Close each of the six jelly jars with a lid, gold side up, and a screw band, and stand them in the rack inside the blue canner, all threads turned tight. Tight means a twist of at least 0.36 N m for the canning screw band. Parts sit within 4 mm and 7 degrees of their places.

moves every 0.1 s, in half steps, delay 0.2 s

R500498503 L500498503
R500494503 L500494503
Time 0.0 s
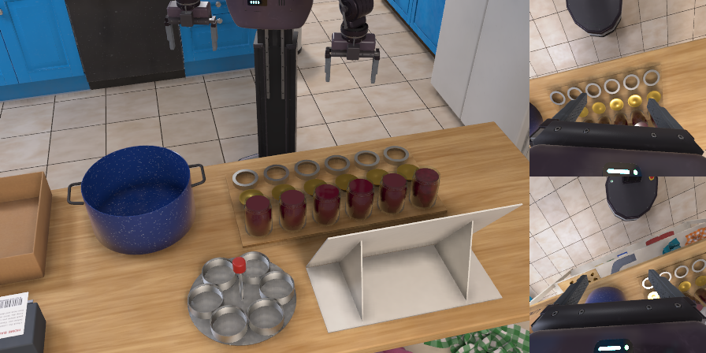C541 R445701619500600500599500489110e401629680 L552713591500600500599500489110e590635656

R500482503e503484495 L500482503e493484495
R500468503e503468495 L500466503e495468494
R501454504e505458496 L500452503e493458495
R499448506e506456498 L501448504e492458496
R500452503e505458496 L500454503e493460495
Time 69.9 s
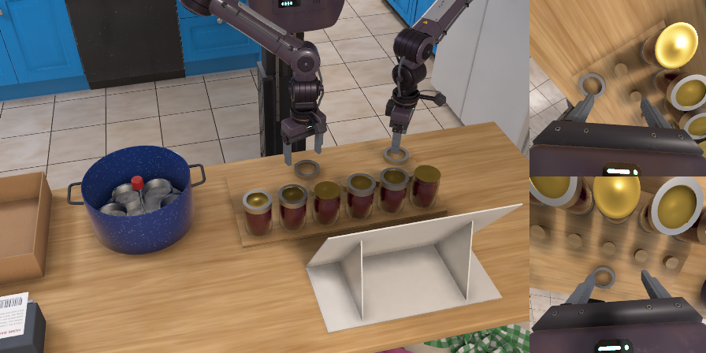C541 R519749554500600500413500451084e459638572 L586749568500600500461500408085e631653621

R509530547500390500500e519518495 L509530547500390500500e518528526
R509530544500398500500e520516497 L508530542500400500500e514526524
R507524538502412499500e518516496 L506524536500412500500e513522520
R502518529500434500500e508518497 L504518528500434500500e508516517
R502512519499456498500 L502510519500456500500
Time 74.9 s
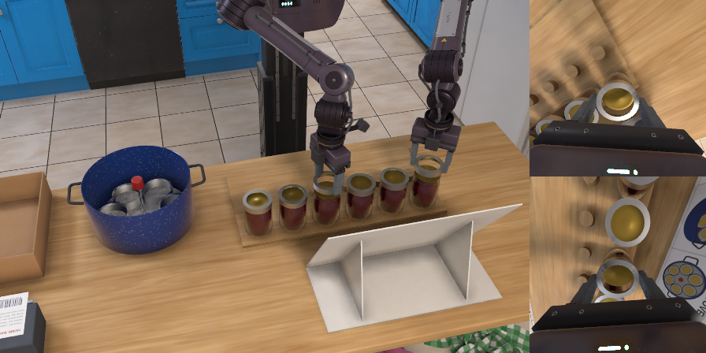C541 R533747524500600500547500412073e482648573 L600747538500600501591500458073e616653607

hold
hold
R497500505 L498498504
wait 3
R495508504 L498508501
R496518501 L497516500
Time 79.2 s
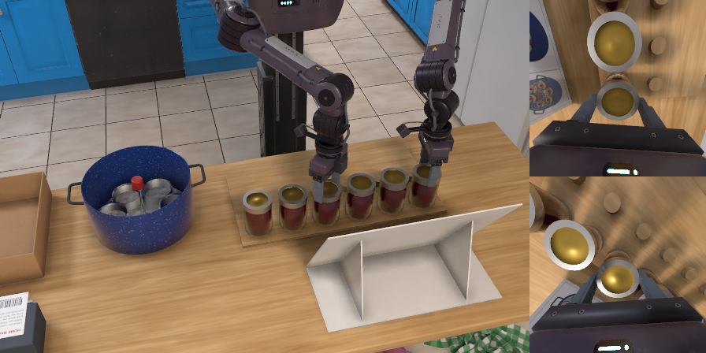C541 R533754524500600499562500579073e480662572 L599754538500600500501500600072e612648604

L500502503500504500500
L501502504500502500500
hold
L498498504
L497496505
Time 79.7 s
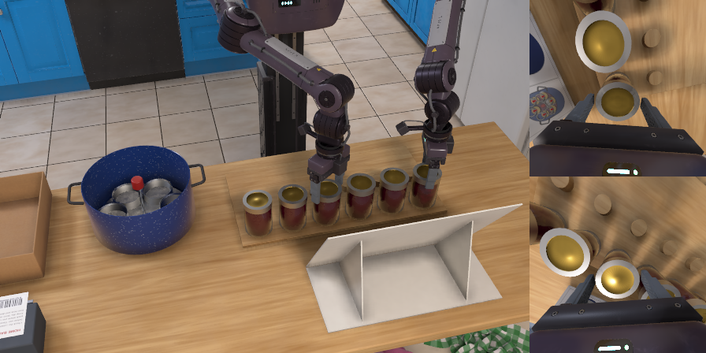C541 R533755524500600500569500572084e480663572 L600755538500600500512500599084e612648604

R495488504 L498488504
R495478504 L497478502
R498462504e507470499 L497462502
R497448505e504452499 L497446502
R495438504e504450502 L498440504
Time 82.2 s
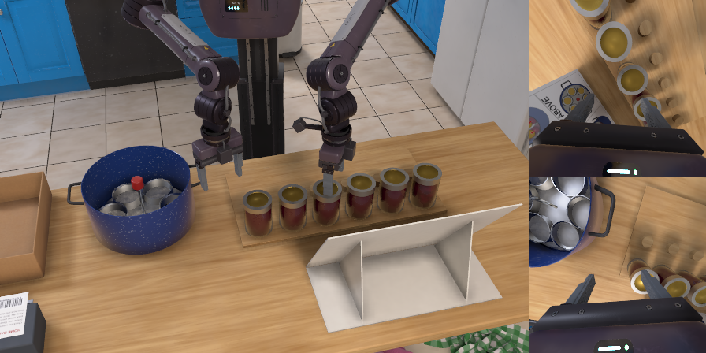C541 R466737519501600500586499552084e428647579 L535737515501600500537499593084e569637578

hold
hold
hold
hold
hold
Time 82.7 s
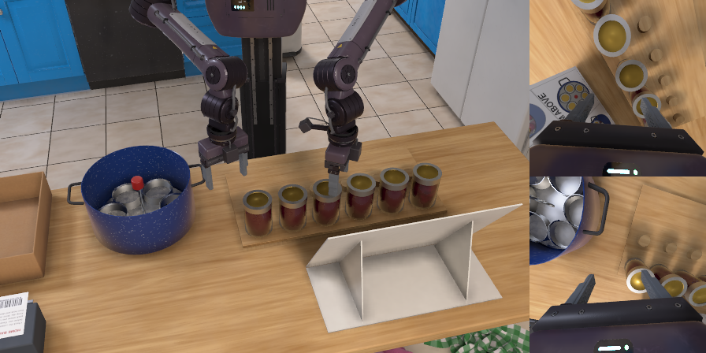C541 R469737518500600500586500552084e428647579 L537737515500600500537500593084e568638578

hold
hold
R500498503500488500506 L495500507497496502496
R498496504500472500500 L486500511494490505500
R499494506500448500500 L478498517489482509500
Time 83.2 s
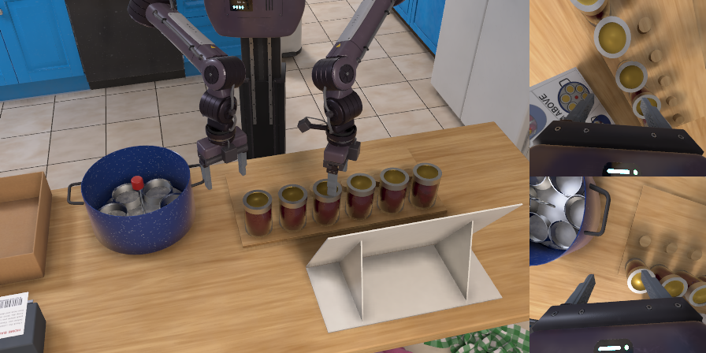C541 R469737519500600500585500553084e428647579 L537737515500600500537500593084e568638578

R502494509500422500500 L471498525484472515500
R505492509500404500500 L463500534479464522500
R506490508497394500500e518474504 L457500539477456529500
R506490508497388500500e519470505 L451500541476452534500
R503490508500386500500e518484504 L448498544477452539500
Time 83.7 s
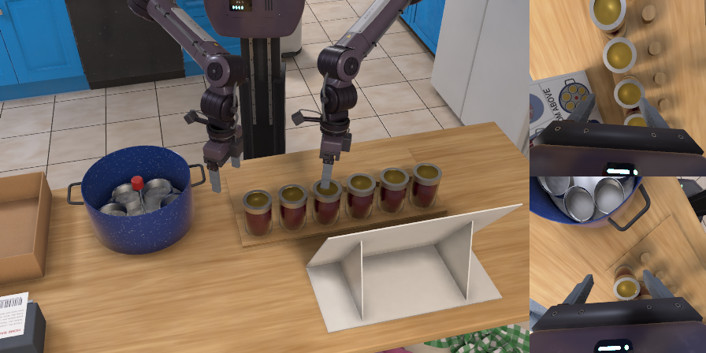C541 R470736519500600500534500594090e429644580 L530738521488598484511517598080e581639584

R502490506500388500500e516496500 L448498544479454542500
R504492505500388500500e513500500 L447498542484456544500
R505492506500388500500e511498501 L447498542486458547500
R505492506500388500500e510496503 L446498545486456550500
R505490506498386501500e511498501 L444504542487452551500
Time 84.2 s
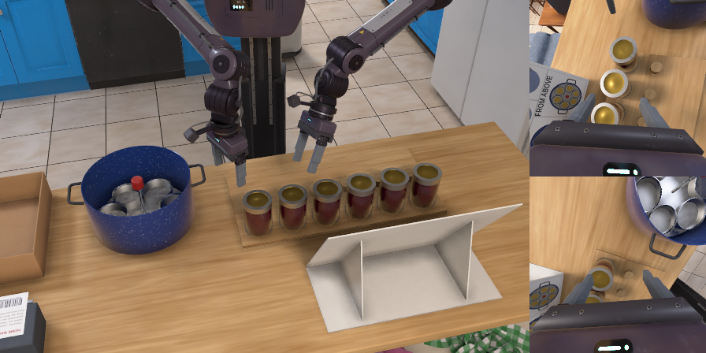C541 R472734520500600500442500581090e432638581 L518738531468585459464530589080e599649596

R505490506498386501500e510502500 L439512536490448551500
R503490508500388500500e508498501 L438524521492444545500
R502492506502388499500e511496501 L441536506497442535500
R504492505500388500500e511496501 L450542491500446523500
R505492506500388500500e511498501 L458542482499450511500
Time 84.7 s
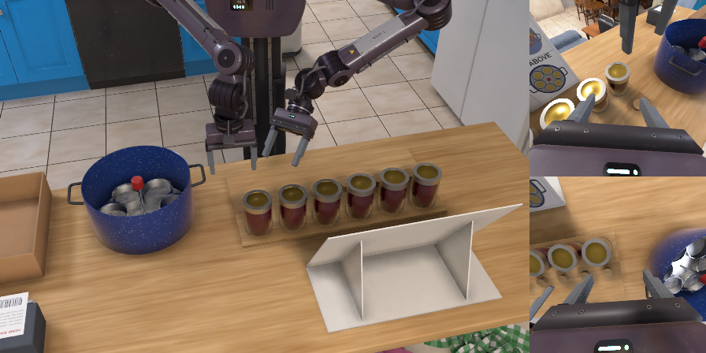C541 R474731521500600500403500477090e433636581 L501741540463561430415507552080e601664598

R506490508500386500500e511498501 L464540477498454504500
R506490508500386500500e508498501 L471540477497458500500
R506490508500388500500e508500501 L475538474493460498500
R506490508500388500500e511498501 L475536474493462498500
R505490506500394500500e511498501 L477530477492466499500
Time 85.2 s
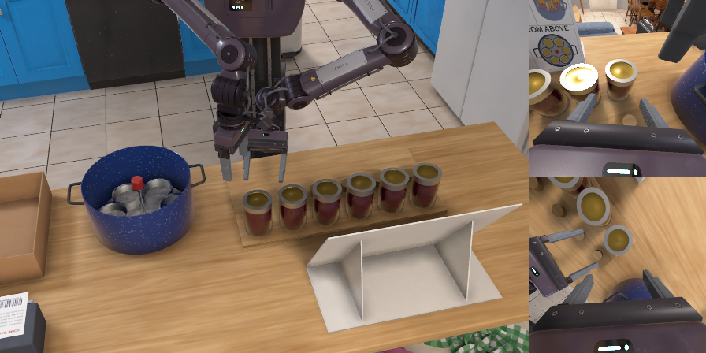C541 R476729522500600500474500403090e434633582 L491753534492558419400500509080e580683586

R504490505500406500500e512494503 L482524484492472499500
R502494506500428500500 L487516490492480499500
R502496506500450500500 L491510495494488499500
R501496504500470500500 L496504498496494501500
R501498504500486500500 L497502500498496501500
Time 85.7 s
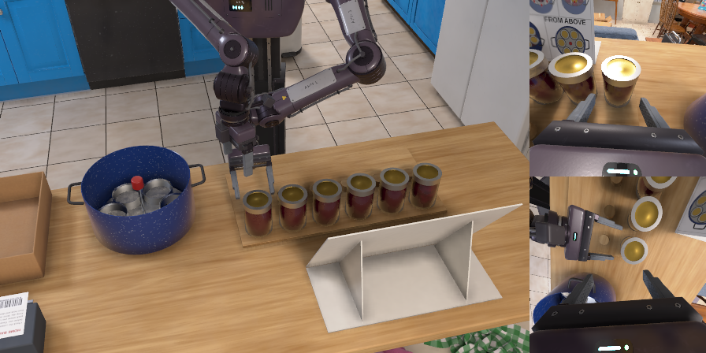C541 R477727523500600500552500414090e436631583 L486760529514552416401500483080e560694584

hold
hold
R498498501500500500500
hold
hold
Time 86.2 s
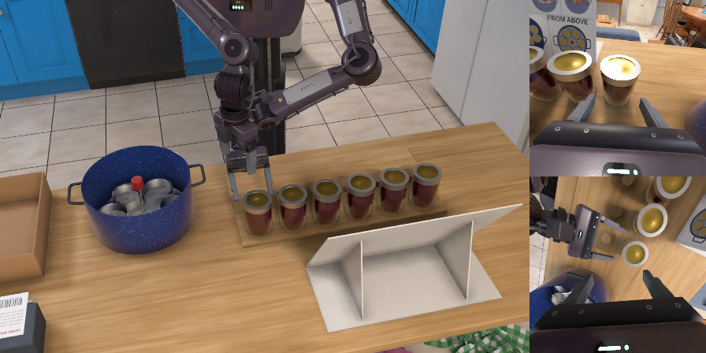C541 R477727523500600500564500423090e436629584 L486761528517551416402500480080e558695583

L503506490497500500500
L506516475496500498500
R498500504 L509526457493500498500
L512532447492500499500
L510526454493500498500
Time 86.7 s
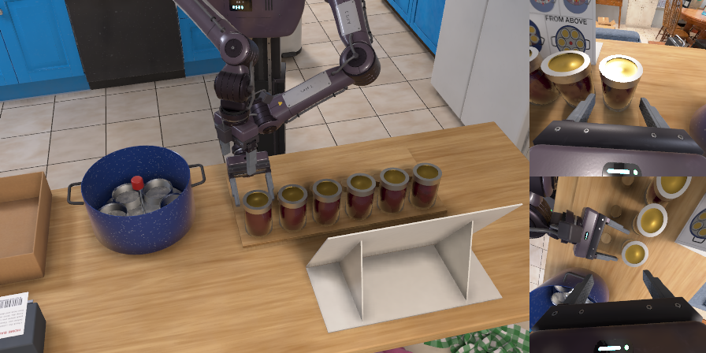C541 R477727523500600500564500423090e436629584 L487764524518549415402500480080e557695583

L506516469494502499475
L504506486
hold
L500498503
hold
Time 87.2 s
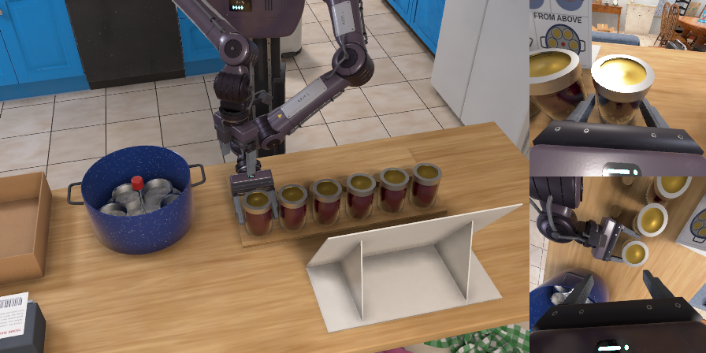C541 R477727523500600500564500423090e436629584 L489769514517544412402500480080e552694582

hold
R500500503 L500498503
R508504504 L497496510502502499500
R516510508 L495492517502508499500
R523514510 L491490520504520499500
R526514510 L486490518506532501500
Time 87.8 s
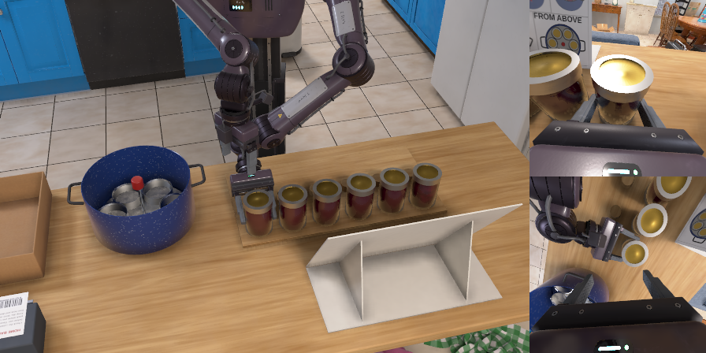C541 R478728523500600500564500423090e437630583 L489769515517545412402500481071e552694582

R519508508 L487494516506540501500
R511504507 L487494516503542500500e527456486
R504502505 L485496517498542501500e514456486
L486500518494540502500e507466489
L491502515494532502500e508486497
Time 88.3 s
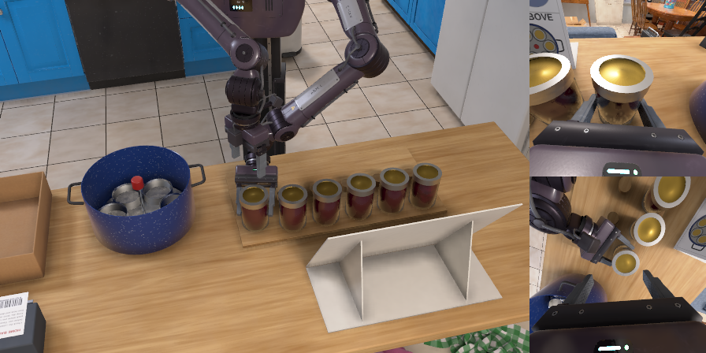C541 R483731524500600500564500423090e440632583 L485768519490549413401500511071e560685579

L493500513494524502500e510504503
L496500511496514501500e509510505
L496500508497508500500e507512505
hold
hold
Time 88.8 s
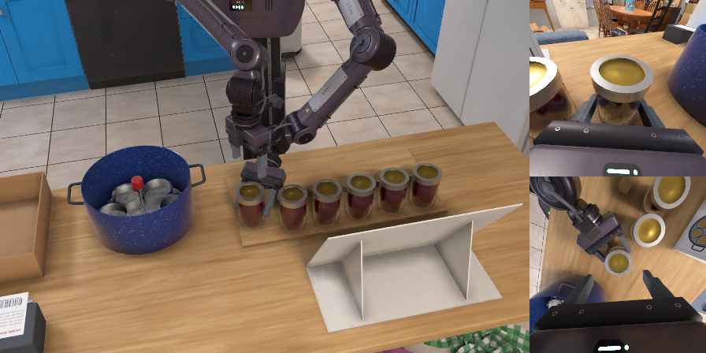C541 R484731524500600500564500423090e440632583 L483769522467545417407500537071e563681578

L498500504500500500500
hold
R497500502
R497510502
R497524502
R497548502
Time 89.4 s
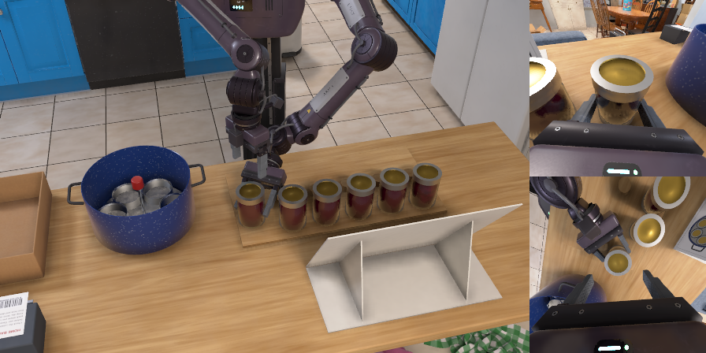C541 R484731524500600500564500423090e440632583 L483769523465544417408500539071e563681578

R496568501
R497576502
R497572502
R497554502
R498532504500500500478
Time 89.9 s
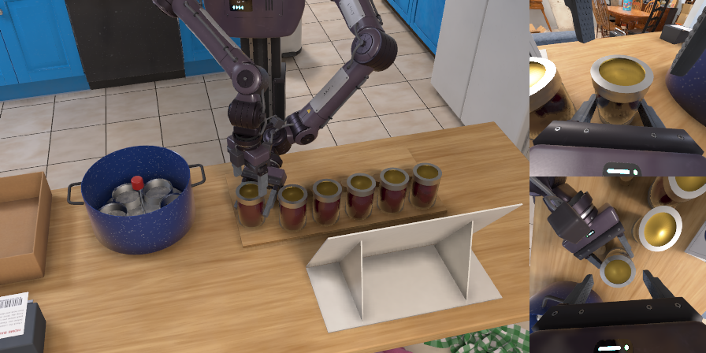C541 R484746524500600500564500423090e442642581 L483769523465545417408500539071e563681578

R498512504
hold
R497498502
hold
hold
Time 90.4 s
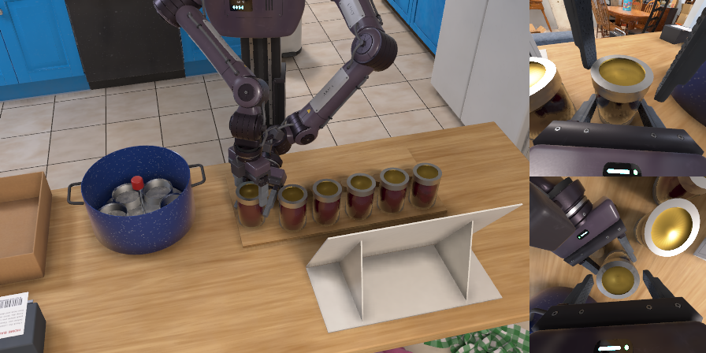C541 R484754524500600500564500423088e444647580 L483769523465544417408500539071e563681578

hold
hold
R497498502499502498494
R497498502499510498500
R497498502500522500500e496520495
R497498502500544500500
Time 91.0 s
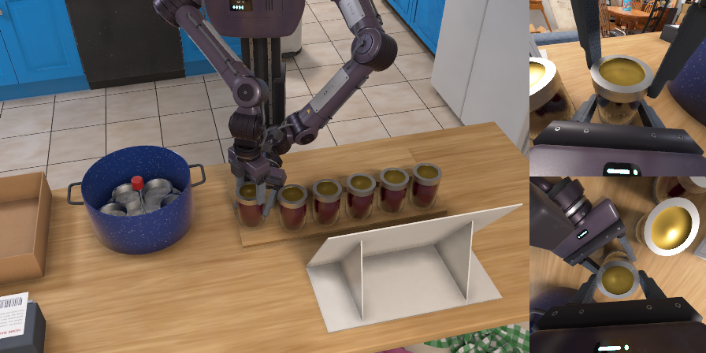C541 R483754524500600500563500422073e444647580 L483769523465544417408500539071e563681578

R497498502500566500500
R497498502499588498500
R497498502499602498500
R497498502500608500500
R498498504500612500500
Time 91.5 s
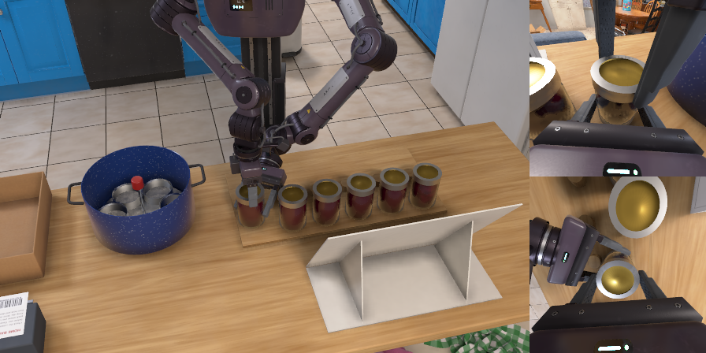C541 R483754524500600500508500400073e441652579 L483769523465544417408500539071e563681578

R498498504500612500500
R498498504500612500500
R498498504500612500500
R498498504500610500500
R499498506500610500500e508508501
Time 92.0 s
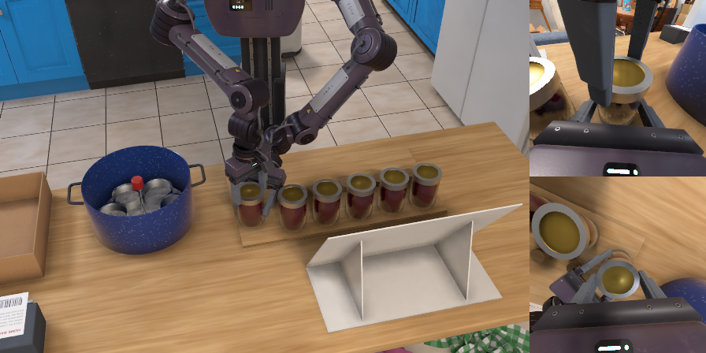C541 R483755524500600500417500444073e439660579 L483769523465544418408500539071e563681578

R499498506500612500500
R499498506500612500500e508504501
R499498506500612500500e512500498
R501498504500610500500e514498499
R501498504500612500500
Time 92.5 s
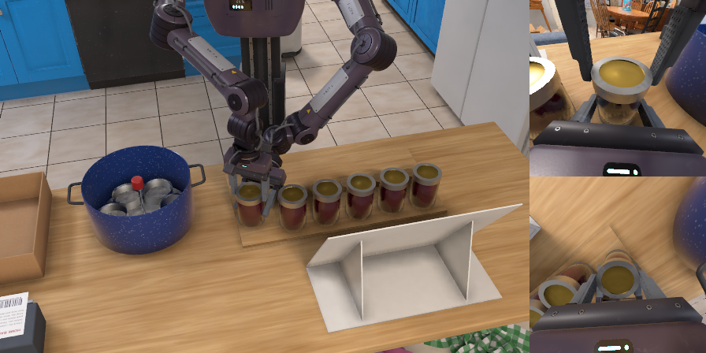C541 R483755524500600500411500545073e438663579 L483769523465544417408500539071e563681578

R501498504500610500500e514506499
R501498504502608499500e512496503
R501498504502594499500
R500498503500578500500e511504501
R497498502500558500500
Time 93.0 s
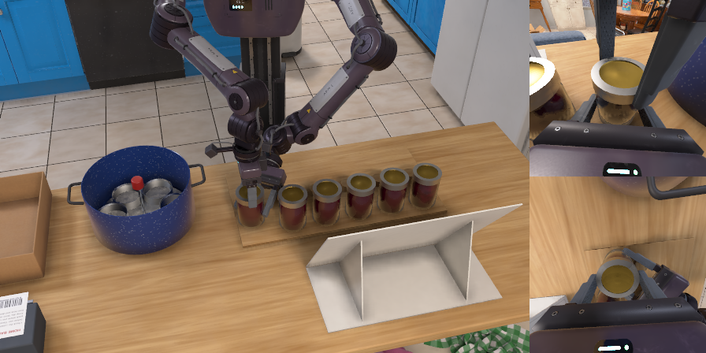C541 R483755524500600500491500600073e439662579 L483769523464545418408500540071e563681578

R497498502498538501500
R497500502500520500500
R498500504500508500493
hold
R497498502500502500500
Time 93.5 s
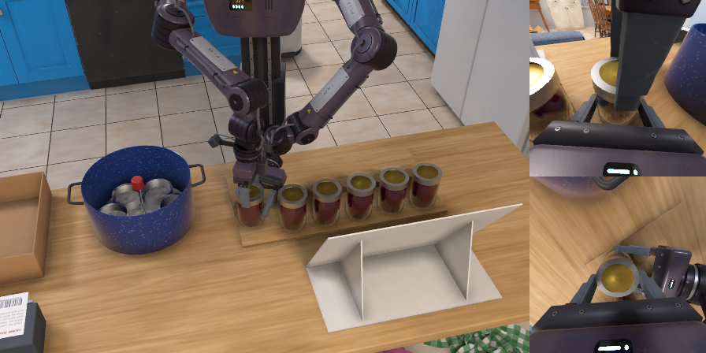C541 R483755524500600500527500596073e439663579 L483769523464544418408500540071e563681578

hold
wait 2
R498498504500512500500
R498498504500522500500e508498501
R498498504500526500500
R498498504500526500500
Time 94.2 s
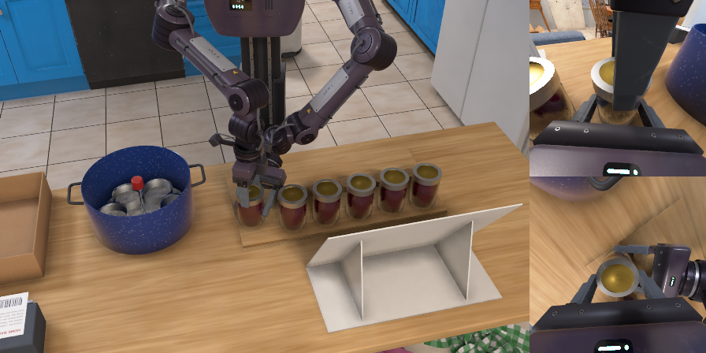C541 R483755524500600500533500594073e439663579 L483769523464544418408500540071e563681578

R498498504500520500500
hold
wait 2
R497498505
hold
hold
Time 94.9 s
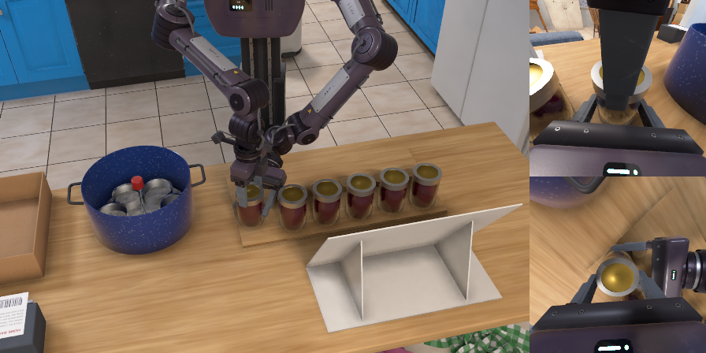C541 R483755524500600500543500590073e439663579 L482769523463544418409500541071e564681578

R497498505500506500500 L500496503500500500500
hold
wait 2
L500496503500500500500
hold
hold
